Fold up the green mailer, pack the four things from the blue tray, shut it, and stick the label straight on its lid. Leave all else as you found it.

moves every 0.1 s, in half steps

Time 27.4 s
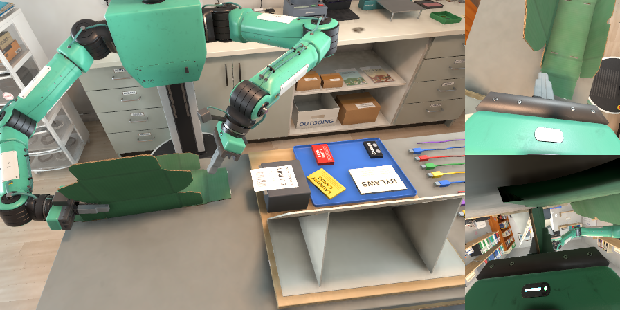C545 R410650353597521513486503599003e311635428 L480636368452584476478514596000e563587456

hold
L498500501
hold
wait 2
L499514486505504503500
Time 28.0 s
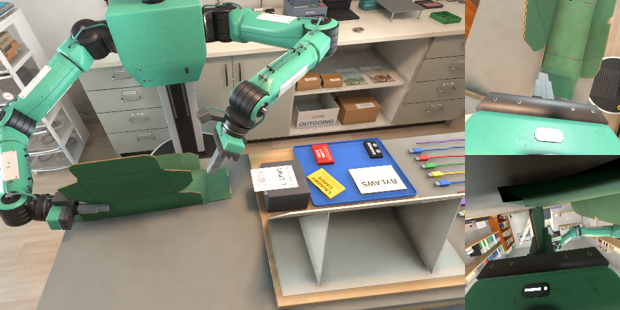C545 R410650353597521513486503599003e311635428 L479637368452584476478514596000e563587456

L495530468511508507500
L489550452516512510500e448544445
Re506502498 L483560447517512512500e434550440
L466564461513508510500e439550449
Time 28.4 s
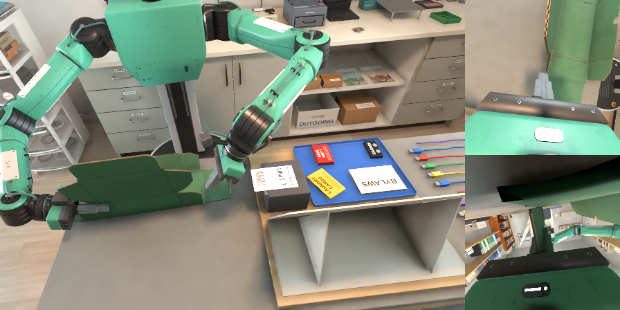C545 R410650353597521513486502599003e311635428 L477646359445583489484503599000e554594447

L452564482e450542461
L448552499e467526475
Re505500496 L455546511499494498500
L470528527502482496500e504502505
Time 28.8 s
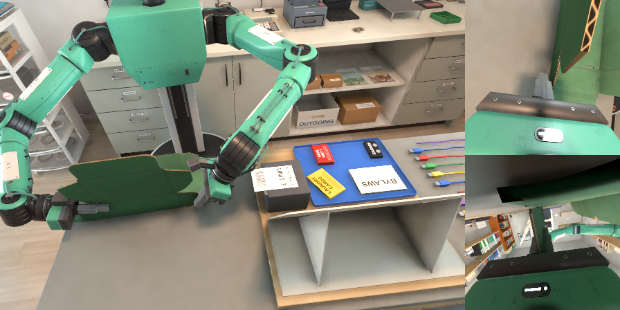C545 R410650353597521513486502599003e311636428 L469657357443582492486500599000e547599442

Re507494499 L479514540503468497500e525488518
L489504547503454497500e533468525
L484498544502442496500e524442520
L476492534501438494500e494412502
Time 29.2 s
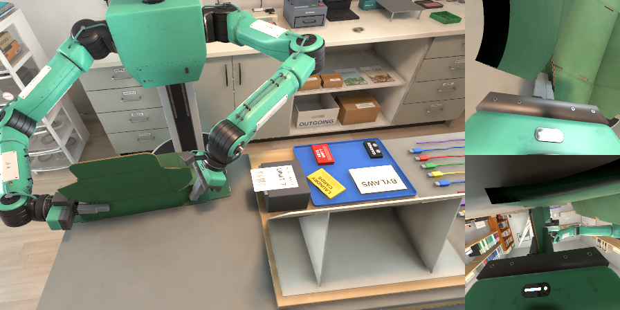C545 R410650353597520514485502599003e311635428 L464660366452585477456499590000e552592446

L473496530501438494500
L469496522500436497500
L464498516502434499500e456460477
L459498507504432502500e446482469
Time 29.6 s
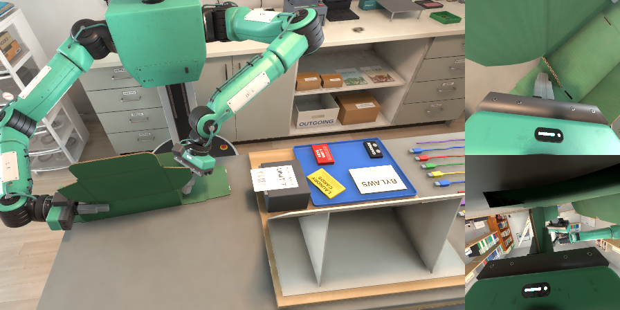C545 R410650353597520514485502599003e312635427 L459659370467586460425501566000e545577443

L456498497508430507500e436496462
L457498486511432507500e429500460
L465498479511436504500e427506461
L473498473508452504500e436506469
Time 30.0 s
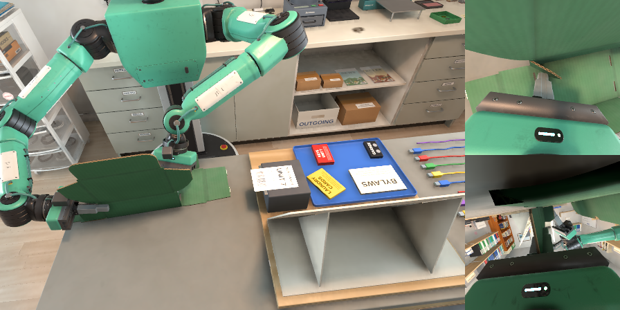C545 R410650353597521513486502599003e311635428 L450659368488588454402496518000e532575436

L479498468504474502500
L488498469
hold
hold
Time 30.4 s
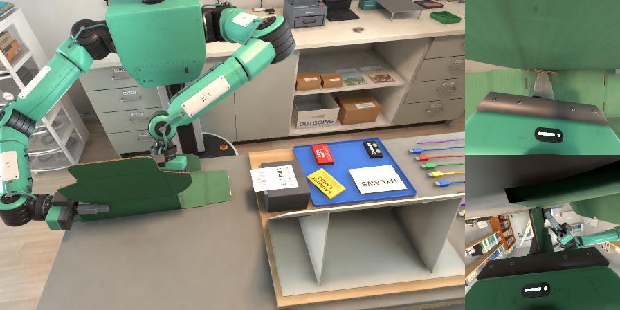C545 R410650353597521512487502599003e311635428 L446659362493589455400495506000e525577433

L501498502498500501500
L503492510
L510480531
L517462553506498501500
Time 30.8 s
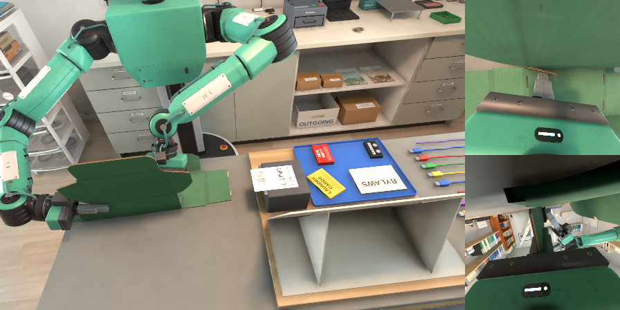C545 R410650353597521512487502599003e311635428 L447658365493589454400495506000e527575434

L526446574517494505500
L531436580534488511500e546466532
L538430575557480516500
L534438583559480516500
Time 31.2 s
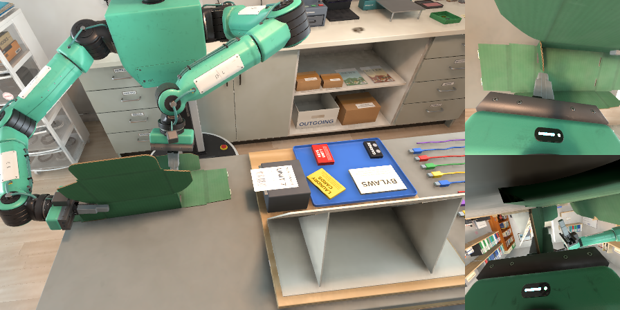C545 R410650353597521513486503599003e311635428 L453646379490596474401489496000e536569440

L526460605543488512500
L518484624519496505500e550488537
L515496630507498502500e548480541
L512516611
